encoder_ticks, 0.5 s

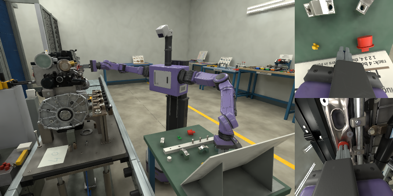R joints 107 72 86 107 -6 73 -32, 656 -429 458, 91 -42 0, 0 0 -100, 3. L joints 118 76 30 62 91 77 -2, 429 670 39, 0 0 -100, -68 73 0, 6. Torso joints 667. Base. Camera 1169 886 587, -66 -69 -30, -72 70 -2
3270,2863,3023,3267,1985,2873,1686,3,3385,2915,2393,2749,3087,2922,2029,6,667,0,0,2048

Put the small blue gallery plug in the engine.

3265,2850,3021,3239,1984,2850,1702,18,3644,2991,2356,2887,2846,3134,1910,0,667,0,0,2048
